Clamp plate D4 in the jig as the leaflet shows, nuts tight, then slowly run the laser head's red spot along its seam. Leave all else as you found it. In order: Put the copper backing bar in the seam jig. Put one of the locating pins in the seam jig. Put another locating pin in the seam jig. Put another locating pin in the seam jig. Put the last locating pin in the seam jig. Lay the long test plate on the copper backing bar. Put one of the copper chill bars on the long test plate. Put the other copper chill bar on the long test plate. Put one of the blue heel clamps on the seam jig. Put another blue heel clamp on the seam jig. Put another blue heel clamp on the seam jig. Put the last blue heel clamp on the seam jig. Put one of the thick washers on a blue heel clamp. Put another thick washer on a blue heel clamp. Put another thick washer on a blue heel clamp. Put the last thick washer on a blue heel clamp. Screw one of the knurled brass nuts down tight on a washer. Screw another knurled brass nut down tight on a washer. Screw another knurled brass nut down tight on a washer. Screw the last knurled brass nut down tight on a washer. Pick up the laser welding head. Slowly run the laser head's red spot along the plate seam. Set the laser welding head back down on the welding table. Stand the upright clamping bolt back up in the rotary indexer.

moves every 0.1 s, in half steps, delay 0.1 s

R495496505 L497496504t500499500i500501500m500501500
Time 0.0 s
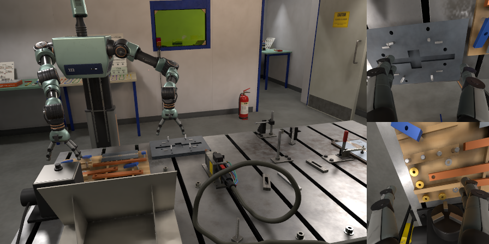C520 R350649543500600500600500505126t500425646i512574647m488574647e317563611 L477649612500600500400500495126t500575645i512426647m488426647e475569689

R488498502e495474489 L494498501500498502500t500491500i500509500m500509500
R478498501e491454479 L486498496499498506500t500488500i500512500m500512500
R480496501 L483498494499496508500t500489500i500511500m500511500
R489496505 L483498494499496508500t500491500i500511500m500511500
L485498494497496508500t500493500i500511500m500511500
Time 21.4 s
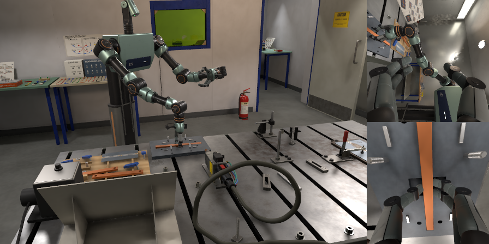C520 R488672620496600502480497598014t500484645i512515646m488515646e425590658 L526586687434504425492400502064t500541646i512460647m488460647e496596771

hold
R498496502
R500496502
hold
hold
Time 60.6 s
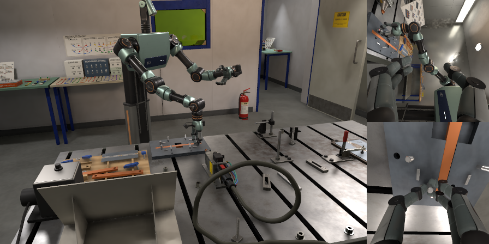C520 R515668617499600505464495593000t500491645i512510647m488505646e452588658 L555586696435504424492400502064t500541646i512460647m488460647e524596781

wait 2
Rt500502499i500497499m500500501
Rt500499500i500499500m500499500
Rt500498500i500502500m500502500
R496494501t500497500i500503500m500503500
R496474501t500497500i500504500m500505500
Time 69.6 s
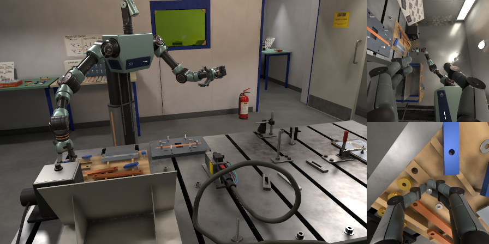C520 R347668556500600500548500588001t500489645i512506646m488510647e336576628 L526586689435504425492400502064t500541646i512460647m488460647e496596773

Rt500503499m500497499
Rm500496498
hold
R499492504i500499500
R499470504
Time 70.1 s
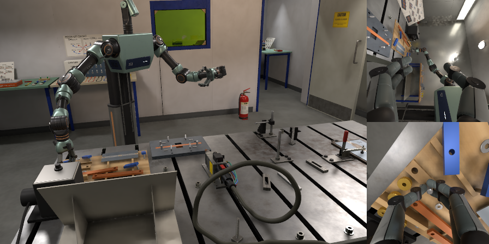C520 R347668556500600500548500588000t500490645i512505646m488510647e336576628 L526586689435504425492400502064t500541646i512460647m488460647e496596773

R502444502
R517426510
R540426521
R572452538
R597482547t500503499
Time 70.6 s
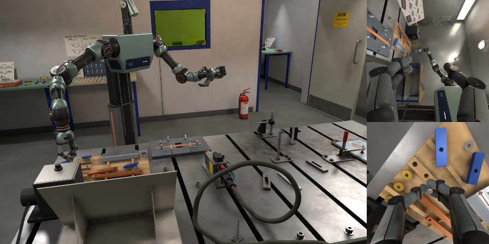C520 R349657557500600499548501588000t500490645i512506646m488509647e326562626 L525586689434504425492400502064t500541646i512460647m488460647e496596773

R608496551
R605498546
R595496543
R578496537
R544496522
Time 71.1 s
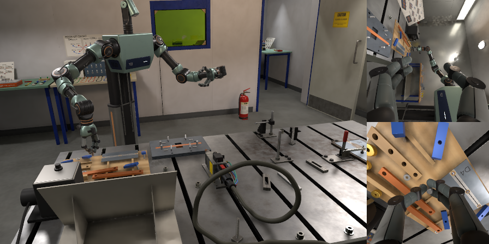C520 R377653570500600499548501587000t500490645i512506646m488509647e329569628 L526586689435504425492400502064t500541646i512460647m488460647e496596773

hold
R499498504
hold
hold
hold
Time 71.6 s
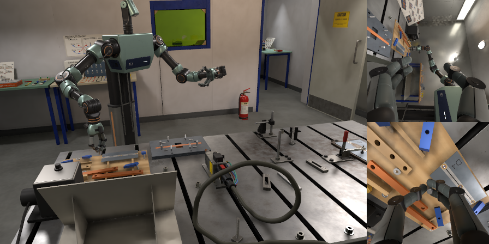C520 R383653572500600499548501588000t500490645i512506646m488509647e331573629 L526586689435504425492400502064t500541646i512460647m488460647e496596773

B501499505
B504496519
B507492537
B510489549
B510488552
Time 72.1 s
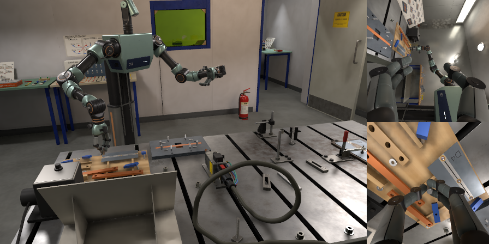C520 R392653570500600499544501590000t500490645i512506646m488509647e337573624 L528586694439504421492400501064t500541646i512460647m488460647e495596777

B509490543
B505494525
hold
hold
hold
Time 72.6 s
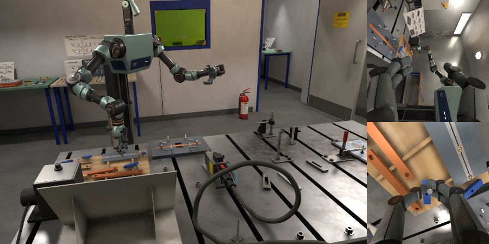C520 R415653565500600500532500595000t500490645i512506646m488509647e353573612 L535586705449504414492400500064t500541646i512460647m488460647e490596783

hold
hold
hold
hold
hold
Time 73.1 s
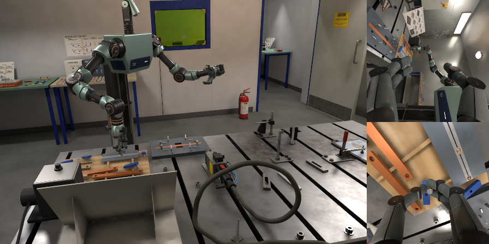C520 R414653565500600500532500595000t500490645i512506646m488509647e353573612 L534586705449504414492400500064t500541646i512460647m488460647e490596783

hold
hold
R537498527500508500500
R576498554500516500500
R600496570500520498500
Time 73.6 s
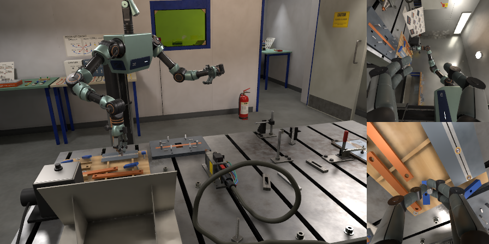C520 R417653567500600500534500594000t500490645i512506646m488509647e354575613 L534586705449504414492400500064t500541646i512460647m488460647e490596783

R601496572500520498500
R603496574500522498500
R603496572500522500500
R601498572500522500500
R601498572502522498500
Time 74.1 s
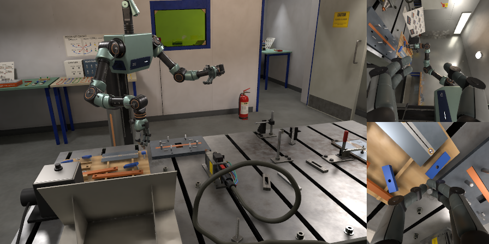C520 R444653586501600500552499586000t500490645i512506646m488509647e374597625 L534586705449504414492400500064t500541646i512460647m488460647e490596783

R603498572502522498500
R601498572500520498500
R603498572500520498500
R600498570500522498500
R601498572500522498500
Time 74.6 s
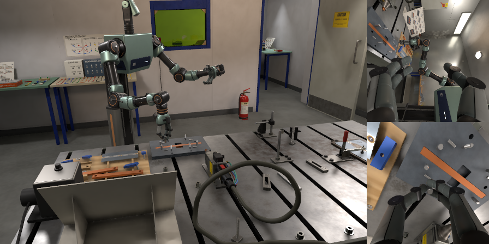C520 R471653605502600501568498574000t500490645i512506646m488509647e401606643 L534586705449504414492400500064t500541646i512460647m488460647e490596783

R599498572500520500500
R600496570500520498500
R600498570502522498500
R590512564502522498500
R577526555500518498500t500504498i500498499
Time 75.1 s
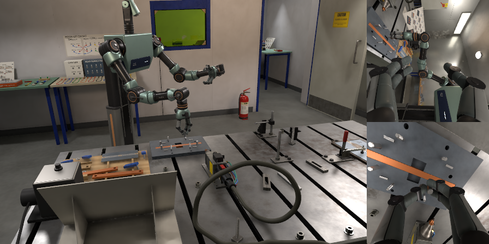C520 R496653622503600501580497560000t500490645i512506646m488509647e426601658 L534586705449504414492400500064t500541646i512460647m488460647e490596783

R548542535500510498500
R522550517
R503534504
R496510499
Rt500503499
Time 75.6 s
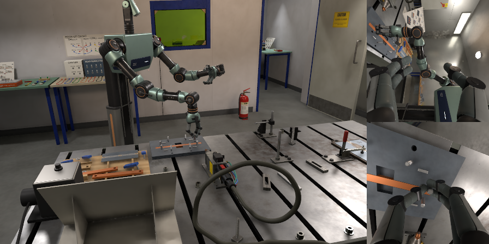C520 R511663633503600502586497551000t500491645i512505646m488510647e435595661 L534586706449504414492400500064t500541646i512460647m488460647e490596783

R496498499i500499500
hold
R500502498498500500500
R501504494t500503499
R501504496
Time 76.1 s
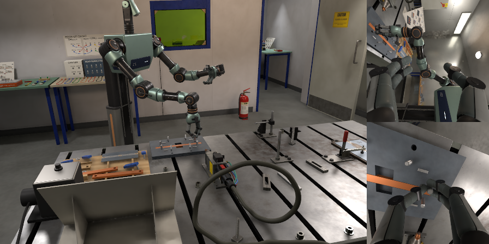C520 R511663632504600502586496551000t500490645i512506647m488510647e435595661 L534586706449504414492400500064t500541646i512460647m488460647e490596783

R498504498
R498504500
R496502499
R496504499
R498508502
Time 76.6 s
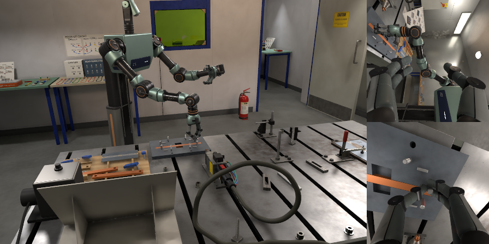C520 R512665632503600501586497551000t500490645i512506647m488510647e436594660 L534586706449504414492400500064t500541646i512460647m488460647e490596783

R498512502
R498514500
R496510499
hold
hold
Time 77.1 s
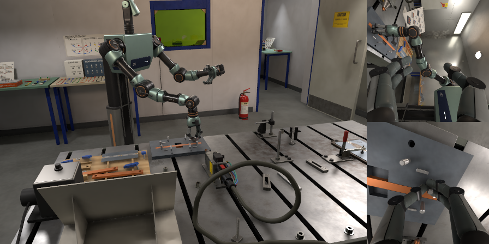C520 R512668632504600501586496551000t500490645i512505646m488509646e437594660 L534586706449504414492400500064t500541646i512460647m488460647e490596783

Rt500501500m500498500
R498500500500502500500t500499500i500499500m500499500
R498498500t500498500i500502500m500502500
R498494500500500500500t500497500i500503500m500503500
R498474500t500496500i500505500m500505500
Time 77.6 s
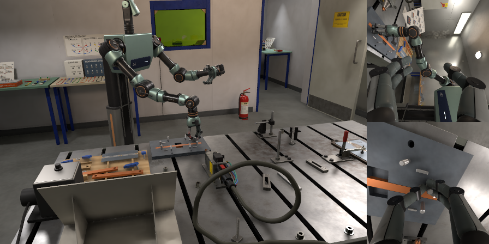C520 R512668632504600501586496551002t500489646i512505646m488510647e437594660 L534586706449504414492400500064t500541646i512460647m488460647e490596783

R498450500t500492500i500513500m500509500
R496438501t500485500i500518500m500516500
R496440501t500478500i500523500m500522500
R498464502t500474500i500525500m500525500
R498486500t500472500i500529500m500528500
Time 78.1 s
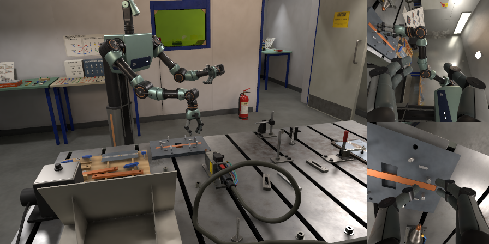C520 R512656632504600501586496551040t500470646i512526647m488529647e435595662 L534586706449504414492400500064t500541646i512460647m488460647e490596783

Rt500475500i500530500m500529500
Rt500476500i500527500m500525500
Rm500516499
Rm500507499
R496498499
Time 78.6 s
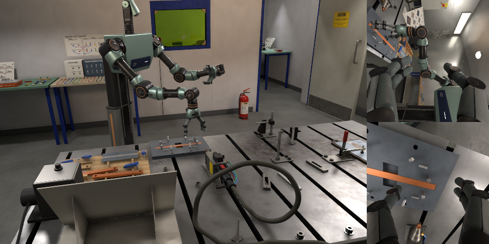C520 R512656632503600501586497551108t500437646i512562647m488563647e435595662 L534586705449504414492400500064t500541646i512460647m488460647e490596783

R496498497
hold
hold
hold
B499500500
B494496499
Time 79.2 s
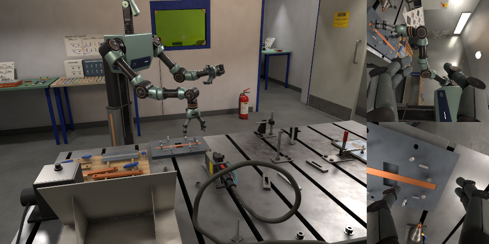C520 R512656631503600501586497551114t500434646i512564647m488565647e435595661 L534586706449504414492400500064t500541646i512460647m488460647e490596783

B488491498
B486489498
B491494499
hold
hold
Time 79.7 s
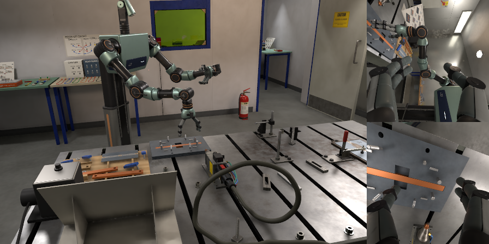C520 R504655630504600501586496551114t500434646i512564647m488565647e429595661 L526585704448504414491400500064t500541646i512460647m488460647e484596782

hold
hold
hold
hold
hold
